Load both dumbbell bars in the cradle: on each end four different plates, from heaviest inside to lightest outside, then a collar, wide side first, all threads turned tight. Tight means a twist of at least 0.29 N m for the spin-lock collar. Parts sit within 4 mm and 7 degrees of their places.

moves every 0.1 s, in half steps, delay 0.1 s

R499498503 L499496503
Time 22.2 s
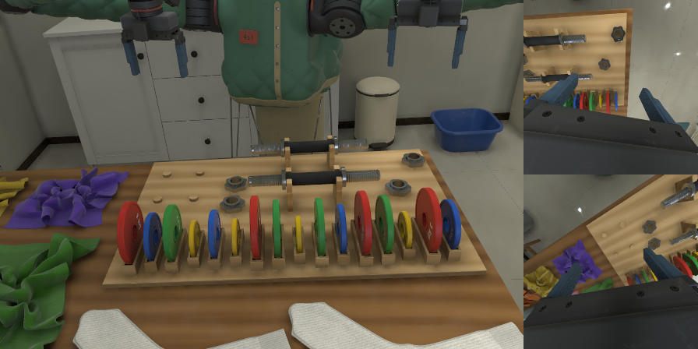C533 R438585492500600500596500471110e335546563 L575582471500600500596500471110e675555542

hold
L499498503
Re503502492 Le496492493
hold
Re501498493 Le497486495
R497500504e501496493 Le497484495
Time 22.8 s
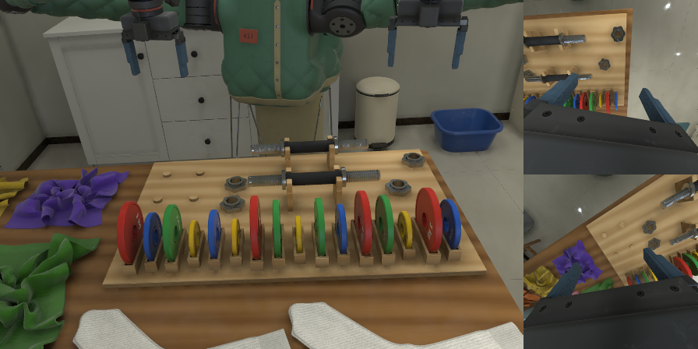C533 R438585492500600500596500471110e335545563 L575582471500600500596500471110e676555542

Re501494493 Le497482495
Re503494492 Le497482495
Re502494490 Le497482495
Re502492490 Le499478494
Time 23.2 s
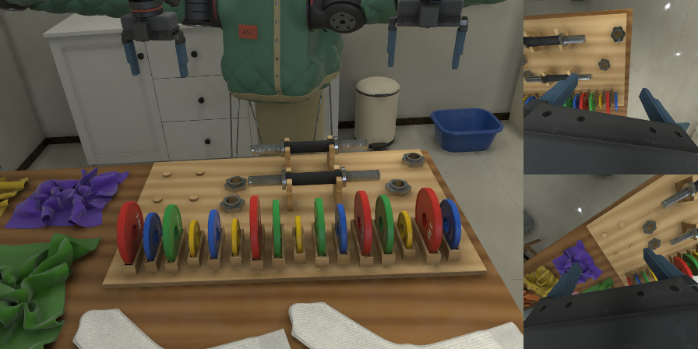C533 R438585492500600500596500471110e334543563 L575582471500600500596500471110e676552543

Re500490491 L497498504e499476494
Re500488491 Le497476495
R499498503e502488490 Le497474495
Re502488490 Le497472495
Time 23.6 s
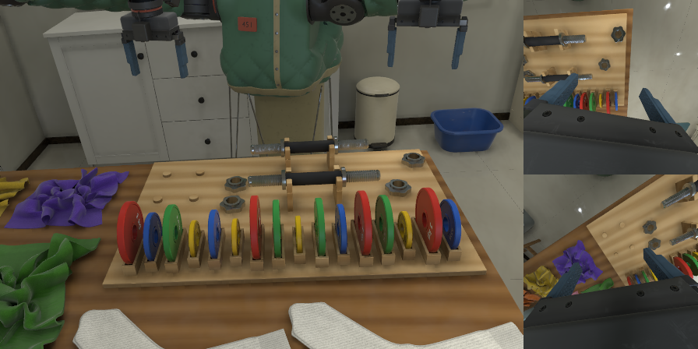C533 R438585492500600500596500471110e334539563 L575582471500600500596500471110e677548543

Re502486490 Le499470494
Re500484491 Le499468494
Re500482491 Le499466494
Re502482490 Le499464494
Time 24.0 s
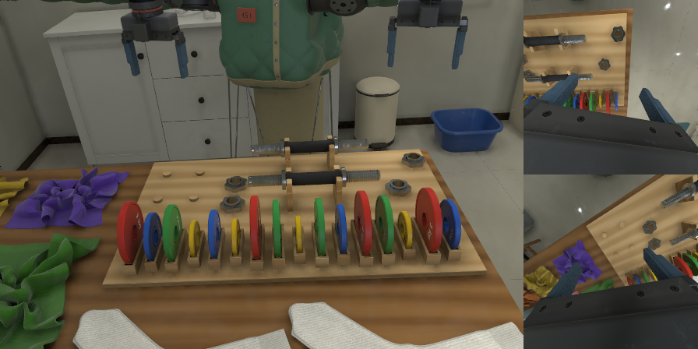C533 R438585492500600500596500471110e333535562 L575582471500600500596500471110e677543543

Re502484490 L499498503e497462495
Re502486490 Le496466493
Re502486490 Le496466493
Re502486490 Le496466493
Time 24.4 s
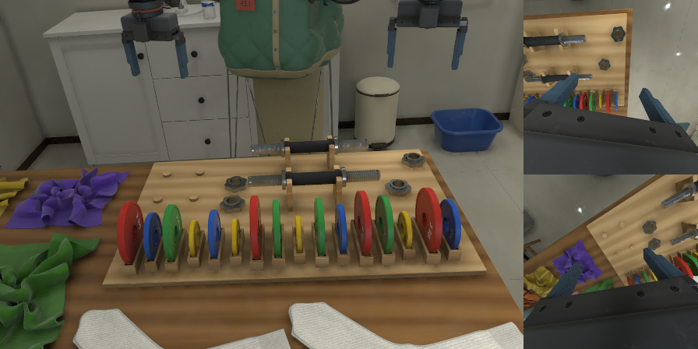C533 R438585492500600500596500471110e333531562 L575582471500600500596500471110e678537544

Re502488490 Le496466493
Re502488490 Le495468491
Re503484489 Le495464491
Re503484489 Le495462491
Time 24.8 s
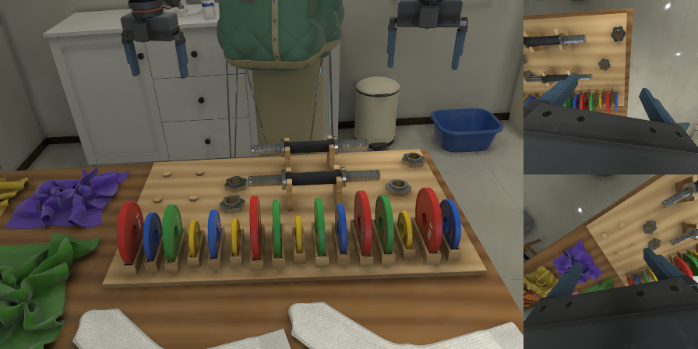C533 R438585492500600500596500471110e332528561 L575582471500600500596500471110e678533544

Re503484489 Le495460491
Re503486489 Le495460489
Re503484489 Le495458489
Re503482489 Le494456488
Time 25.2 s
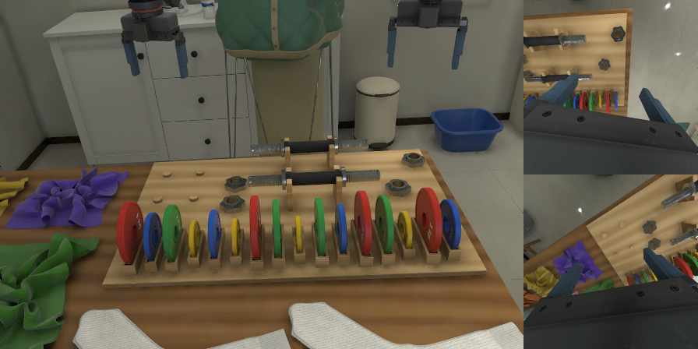C533 R438585492500600500596500471110e332524560 L575583471500600500596500471110e678527544

Re503480489 Le494452488
Re503480489 Le493450486
Re504480491 Le493448486
Re504484491 Le493454486
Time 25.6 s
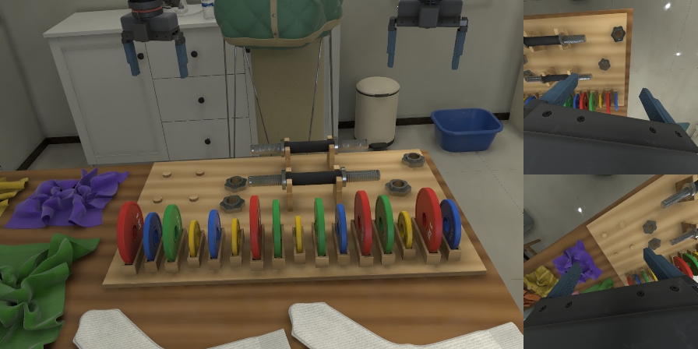C533 R438585492500600500596500471110e332519560 L575582470500600500596500471110e678519544

Re504486491 Le492458484
Re506484490 Le492454484
Re506486490 Le492456484
Re506488490 Le491458482
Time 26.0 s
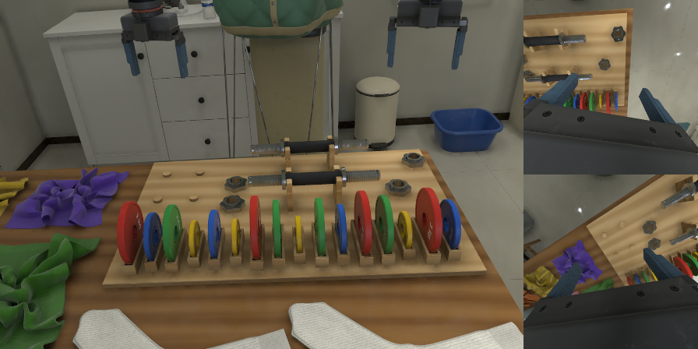C533 R438586492500600500596500471110e332514559 L575583471500600500596500471110e678510543

Re506484490 Le490454480
Re506480490 Le489448479
Re506480490 Le488444477
Re506482490 Le488448477
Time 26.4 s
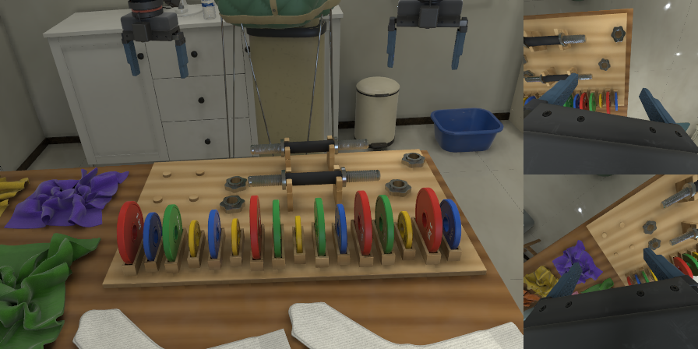C533 R438585492500600500596500471110e332509558 L575582471500600500596500471110e677501541

Re506486490 L499494503e486452478
Re507488492 Le486460478
Re507490492 Le490464480
Re507488492 Le486464478
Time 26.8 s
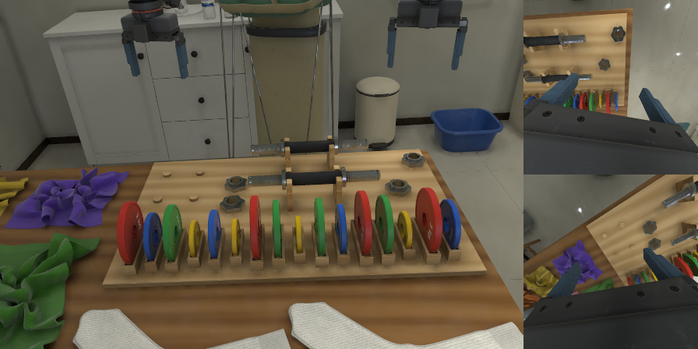C533 R438586492500600500596500471110e333507558 L575583471500600500596500471110e677495540

R499496503e507492492 Le486466478
Re507496492 Le487472480
Re507494492 Le487472480
Re507496492 Le487476480
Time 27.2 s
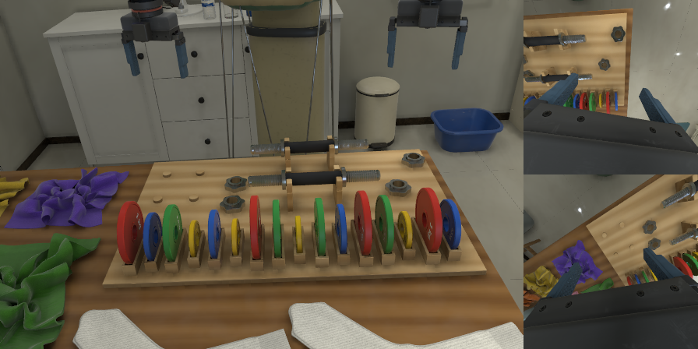C533 R438585492500600500596500471110e333503557 L575582470500600500596500471110e676489538

Re507498492 Le491476482
hold
R499496503
hold
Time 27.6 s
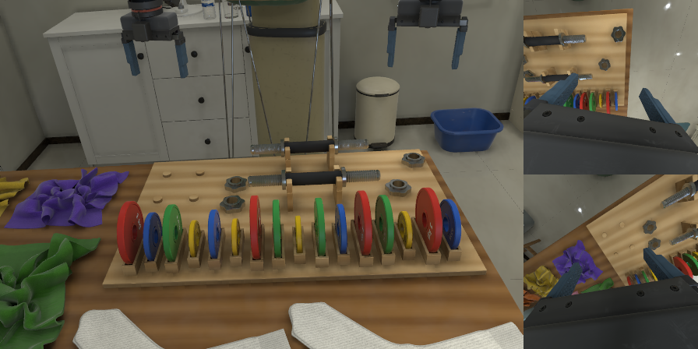C533 R438585492500600500596500471110e333503557 L575582471500600500596500471110e676487538

hold
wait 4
L499494503
L496494502
L496496500499500498500
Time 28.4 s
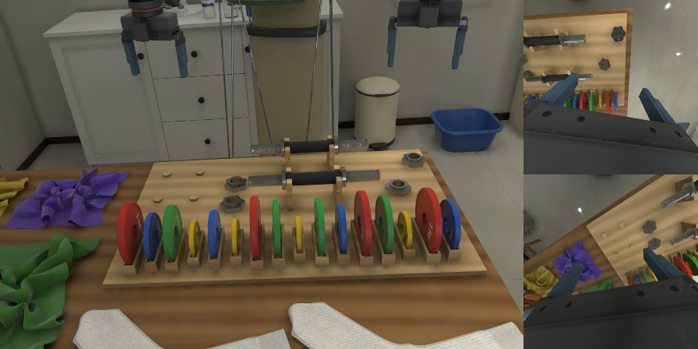C533 R438585492500600500596500471110e333503557 L575582471500600500596500471110e676488538

L496496500
L496496500499502498500
L496494500e491496482
L493494499e490500480
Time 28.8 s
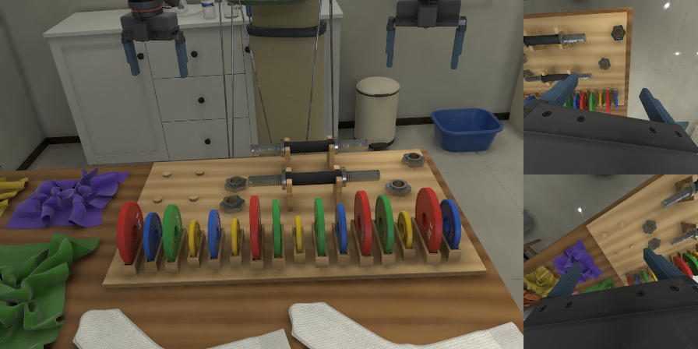C533 R438585492500600500596500471110e333502557 L574582470501600500595499470110e675487536

L493496499499500498500e489498479
L492496497499502498500e484496474
L490496498499502498500e484496474
L490496498499502498500e485502476
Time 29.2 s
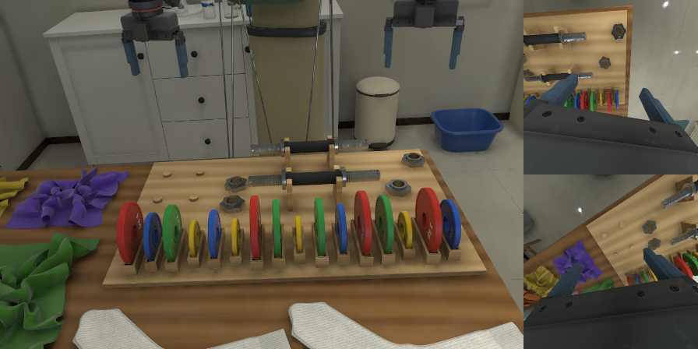C533 R438585492500600500596500471110e333502557 L573582469502600499595498469110e674488534

L489496497e485506476
L489496497499502498500e484502474
L488496495e484500472
L487496496496502497500e484506474
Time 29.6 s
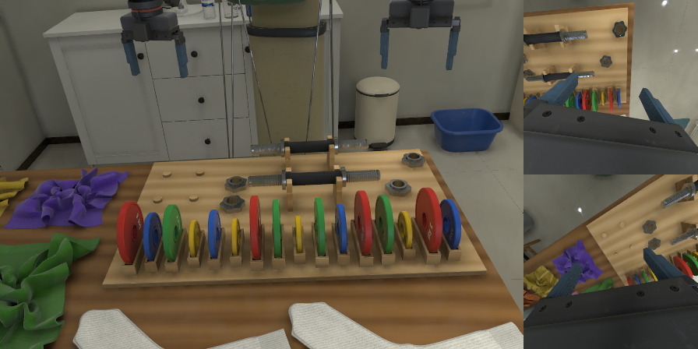C533 R438585492500600500596500471110e333502557 L571582468503600499595497468110e672489532

L487496496e485508476
L485496497e485512476
L484496495499502498500e484510472
L484498495e484514472
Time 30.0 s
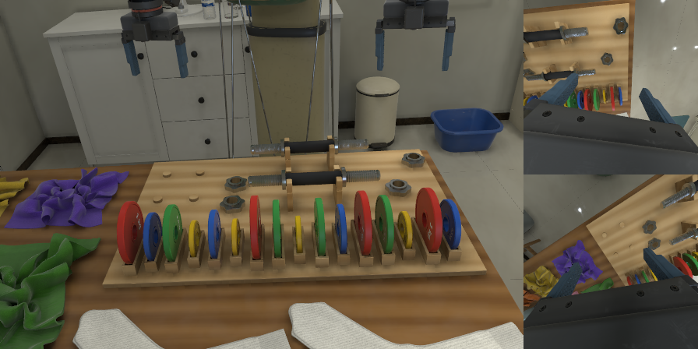C533 R438585492500600500596500471110e333502557 L568582466504600497594495467110e671492529

L482498496e484510472
L483500498497502499500e482512473
L482498496e482516473
L480500497e482522473
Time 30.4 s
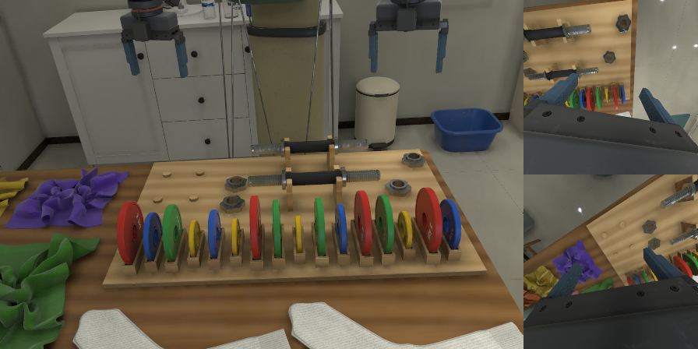C533 R438585492500600500596500471110e333502557 L565582465505600497594494466110e669493527

L480498497e484524472
Re507504492 L480500497e483526475
L482500496497502499500
L480502497e483526480
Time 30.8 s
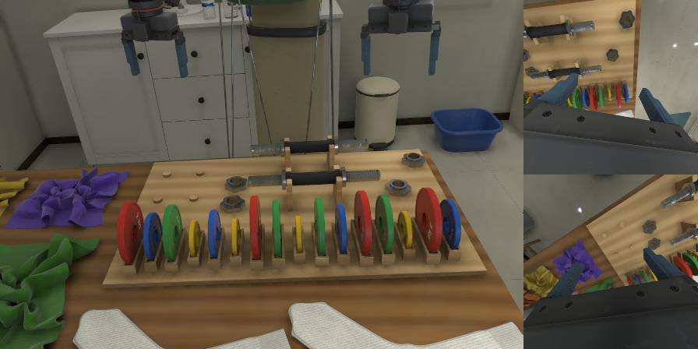C533 R438585492500600500596500471110e333502557 L561583463505600496594494466110e667499523

L480500497e482532478
L482504500e486536482
L483502498498498501500e484532481
L483502498e485534483
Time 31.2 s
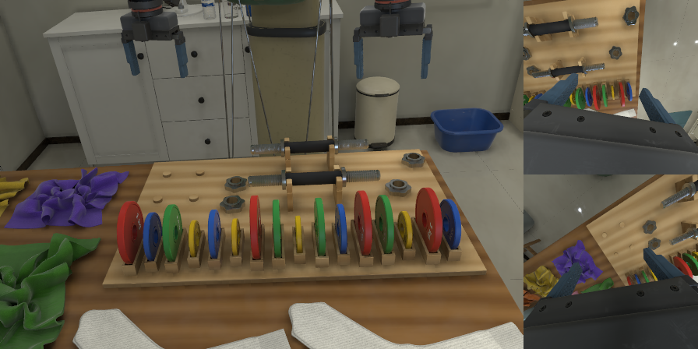C533 R438585492500600500596500471110e333502557 L557584462505600495593493465110e665505521

L483502498e485536483
L484502499501498502500e486538487
L486504498499498503500e488540490
L488504499499498503500e486540491
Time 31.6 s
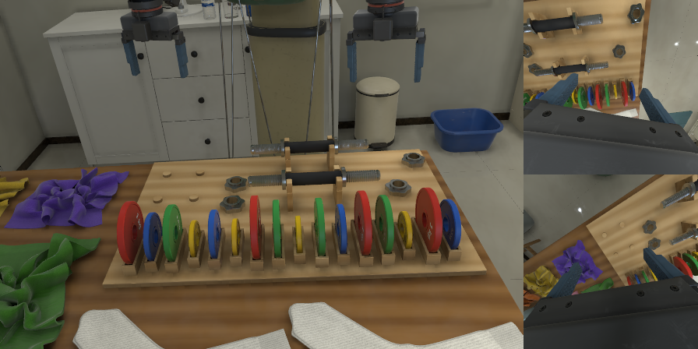C533 R438585492500600500596500471110e333502557 L554585461505600495594494466110e664510520

L488504499498498501500e486542491
L489504501498496501500e487542493
L491506500501496502500e487540493
L494506501501496502500e489540497
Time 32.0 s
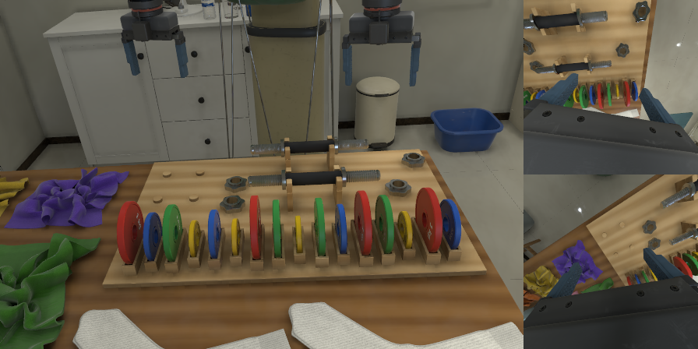C533 R438585492500600500596500471110e333502557 L552587460503600495595495469110e663520521

L496506500501494502500e487542497
L496506502499494503500e486542498
L498506501499494503500e489542501
L501506502501494502500e490544503
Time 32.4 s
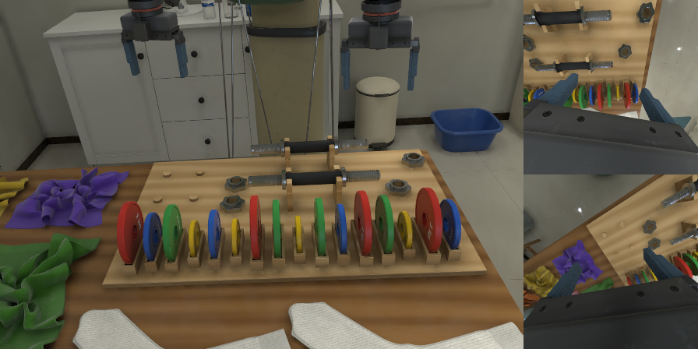C533 R438585492500600500596500471110e333502557 L551588460502600495596497472110e662525522

L503506501501494502500e491542505
L505506502500494500500e492542506
L507506501500494500500e489542505
L508506503501494502500e490542507
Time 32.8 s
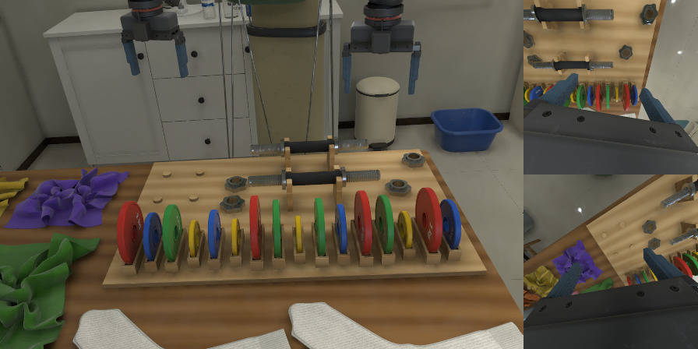C533 R438585492500600500596500471110e333502557 L553590460501600496597498476110e662534525

L508508503501492502500e491540509
L511508503500492500500e494536510
L511506503500494500500e491538509
L513506504500494500500e492538511
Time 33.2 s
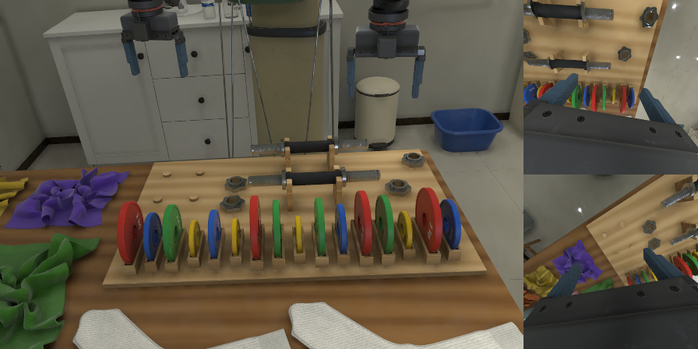C533 R438585492500600500596500471110e333502557 L555593460500600497598499482110e662540529

L513506504501492502500e493536513
L515506503501492502500e496532513
L516506505502494499500e494530510
L516506505502494499500e491532509
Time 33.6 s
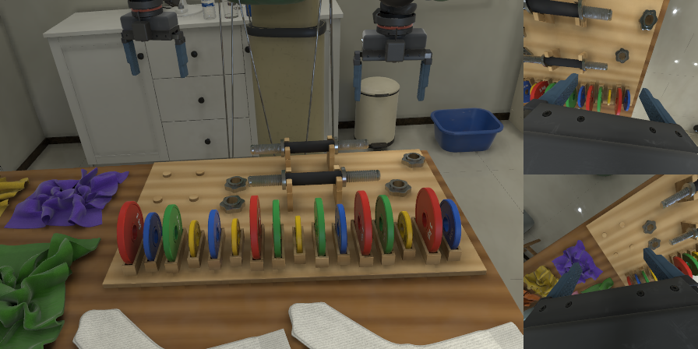C533 R438585492500600500596500471110e333502557 L558595460499600498599501487110e663545533

L513506504500494500500e492532511
L513506504500494500500e492530511
L516504505502494499500e494528510
L516502505502494499500e493526508
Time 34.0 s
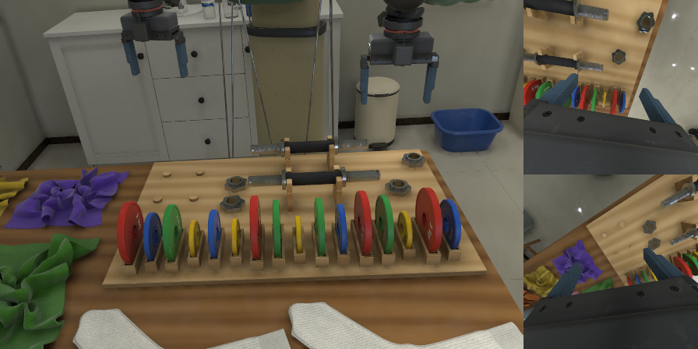C533 R438585492500600500596500471110e333502557 L561596460499600499600501491110e664549537

L516504505500494500500e493524508
L513502504500494500500e493522508
L512502505e491522505
L512502505502496499500e490522503
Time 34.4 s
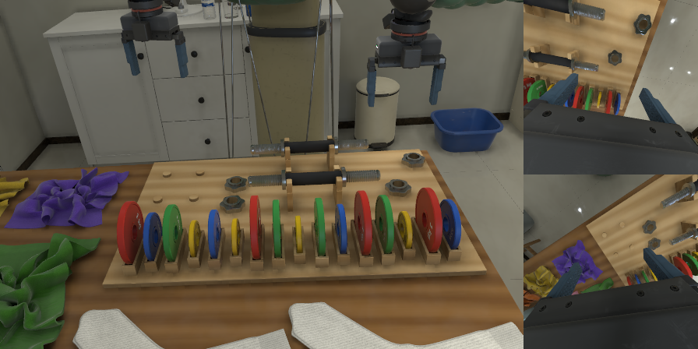C533 R438585492500600500596500471110e333502557 L565598461499600500600501495110e664551540

L509502504e492520502
L509500504500496500500e488518499
L507500505e491516500
L505498504499498498500e492514497
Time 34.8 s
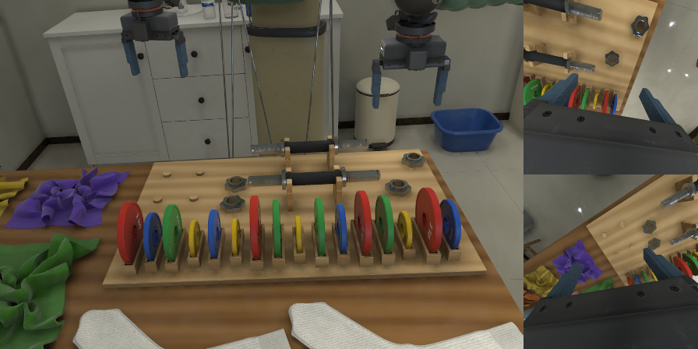C533 R438585492500600500596500471110e333502557 L567599461499600500600501498110e665553542

L504498503e491514496
L502498504500498500500
hold
L499496503
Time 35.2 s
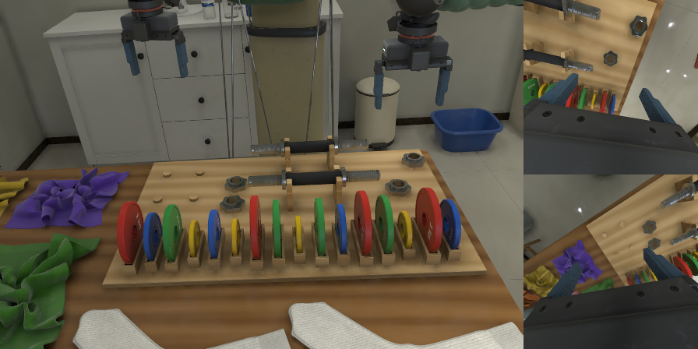C533 R438585492500600500596500471110e333502557 L568599461500600500600500499110e665553542

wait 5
L498494505
hold
hold
L499496503
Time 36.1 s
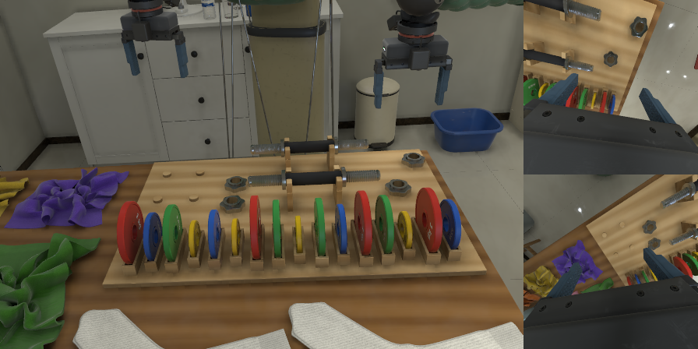C533 R438585492500600500596500471110e333502557 L568599462500600500600500499110e665553542

hold
R499498503
R506508499500498500500 L499502503
R518522495500496500491 L499512503500500500492
R536544486500492500500 L499524503
R548560480500490500488 L499534503500500500483
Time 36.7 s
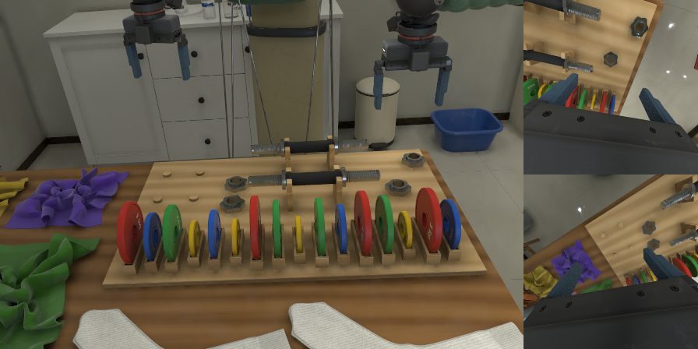C533 R441589491500600500596500473101e337505553 L568601462500600500600500499110e665554543

R558572477500488500500 L499546503
R560574476497486499493 L499556503500500500491
R561576475497486499500 L500562504
R561576475500486500493 L498562505497500499491
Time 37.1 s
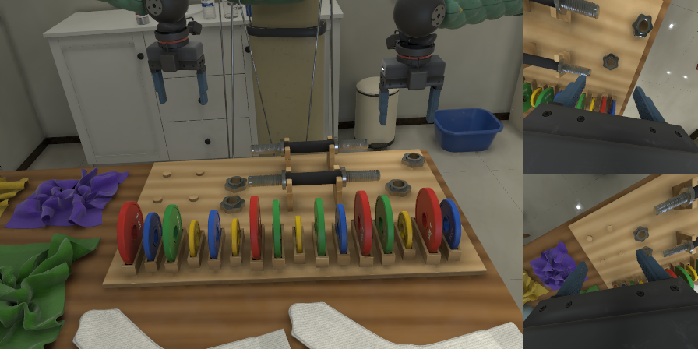C533 R451602486500600500598500480087e345512545 L568610461500600501600500499084e664557544

R563578474500486500500 L497562504
R561576475497486499494e572548452 L499560503500500500494
R560576476497486499500 L499554503
R555568476497486499500 L499544503
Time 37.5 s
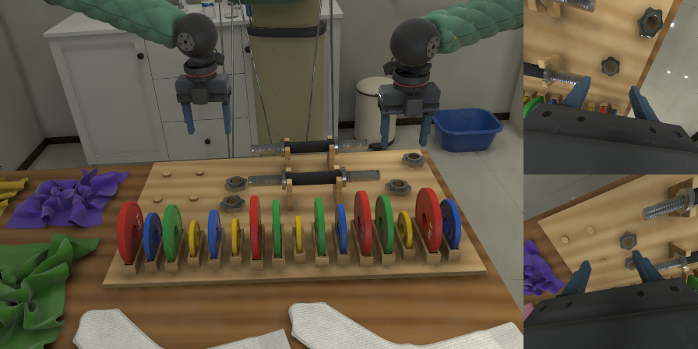C533 R466621479500600500600500492074e362525532 L568625462500600501600500499069e662563546

R544552484500490500500 L499528503
R530536489499494498500 L497518504
R513516495 L499508503
R503504501498498501497 L499500503500500500497
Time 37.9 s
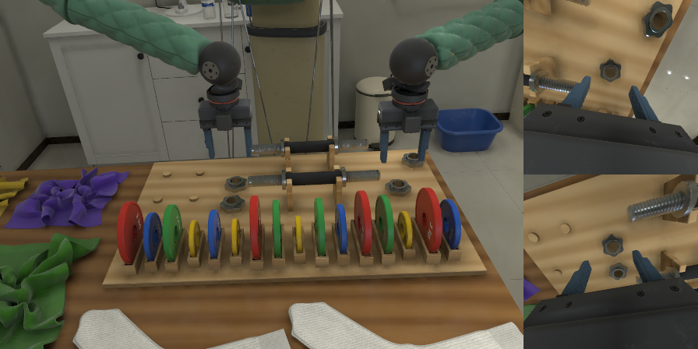C533 R475632475500600500600500498074e369530529 L568632462500600501600500499069e661565547

L499496503500500500497
R499496503500500500500
hold
hold
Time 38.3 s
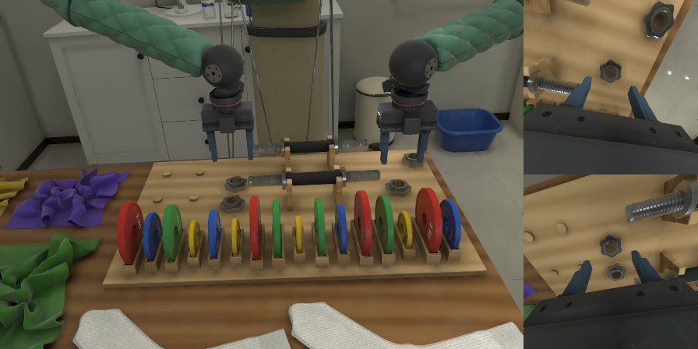C533 R475632475500600500600500499071e370530528 L568632462500600501600500499066e661565547

hold
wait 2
R496494506
hold
hold
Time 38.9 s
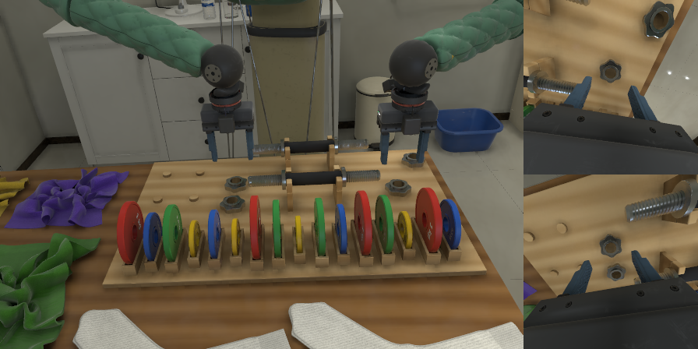C533 R475632475500600500600500499071e369530529 L568632462500600501600500499066e661565547

hold
R500514500 L499512503
R500532500 L500532504
R500554500 L498554505
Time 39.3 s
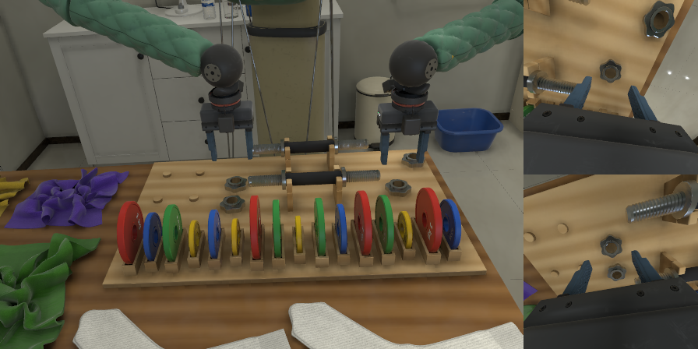C533 R475634475500600500600500499071e370532529 L568634462500600501600500499066e660567548

R500566500 L497562504497500499500
R499562503 L499558503
R499542503 L499540503
R500528504 L499528503
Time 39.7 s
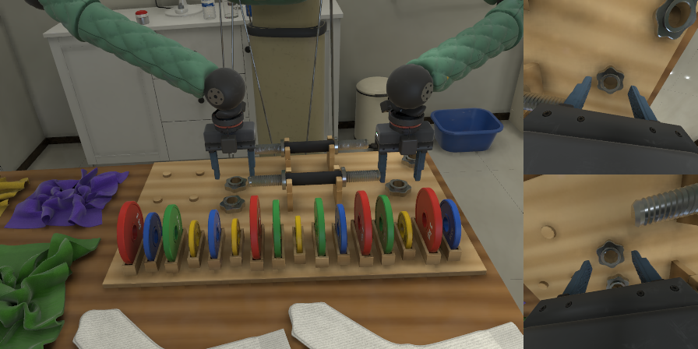C533 R475646475500600500600500499071e373539529 L568646462500600500600500499066e657571549

R499520503499500498469 L499518503500500500474
R498512501 L499510503
hold
L498498501
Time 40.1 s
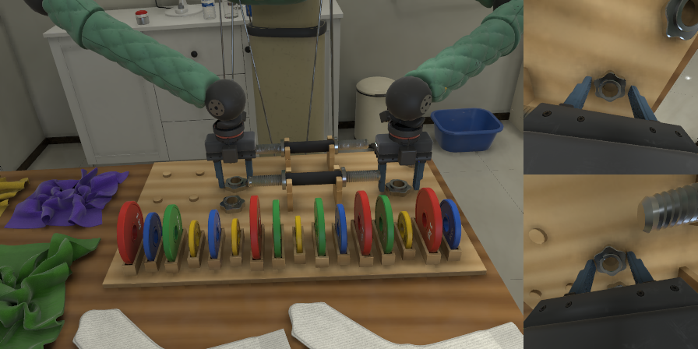C533 R475650475501600500600499499055e374541530 L568650462500600500600500499062e657573549

hold
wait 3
R499492503 L500490500
R499484503 L500482500
R499474503 L499472503
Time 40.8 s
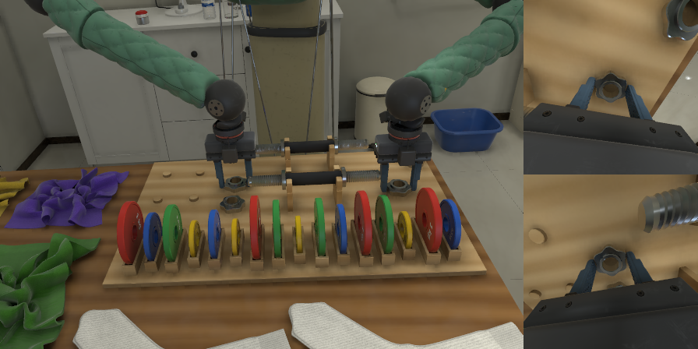C533 R475650475501600500600499499055e374541530 L568650462500600500600500499055e657573549

R499470503 L498468505
R499476503 L498476505
R499486503 L499488503
hold
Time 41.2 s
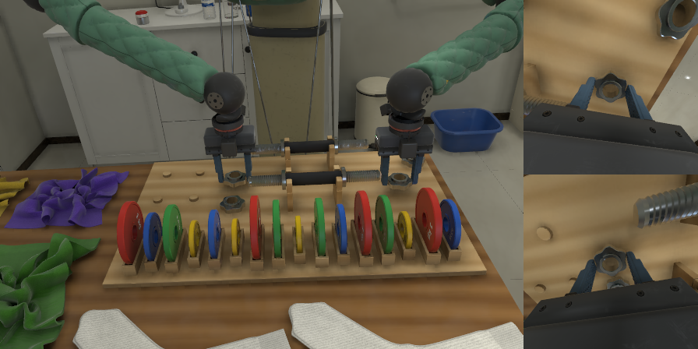C533 R475646475500600500600500499055e372538529 L568646462500600500600500499055e658571549

hold
L499496503
hold
hold
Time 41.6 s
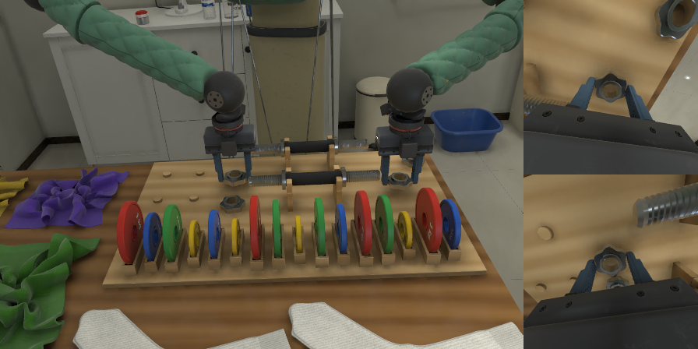C533 R475646475500600500600500499055e373538529 L568646462500600500600500499055e658571549

hold
R501496502
hold
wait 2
R496482502 L501494497
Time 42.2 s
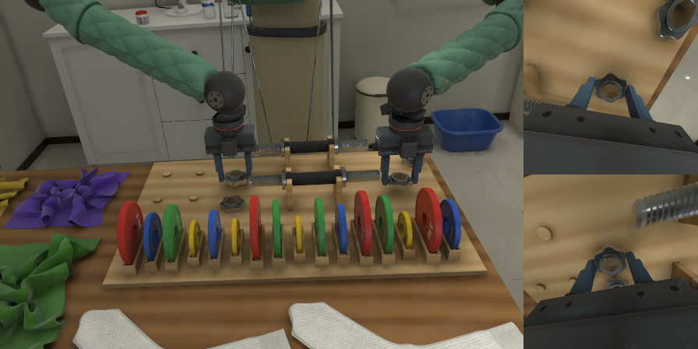C533 R475646475500600500600500499055e373538529 L568646462500600500600500499055e658571549

R491468496 L505492493
R479468481 L511492486
R464478465 L515492481
R447494446 L515496477
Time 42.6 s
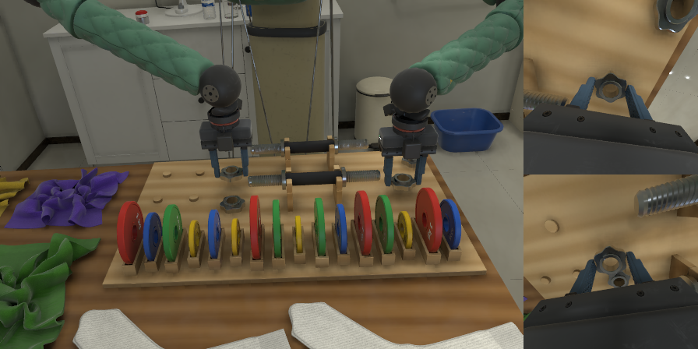C533 R472641472500600500600500499055e371536529 L569645459500600500600500499055e658570548

R437504434 L517500476
R431510427 L512506480
R433512431498500501500 L510510488
R446520447 L504512495
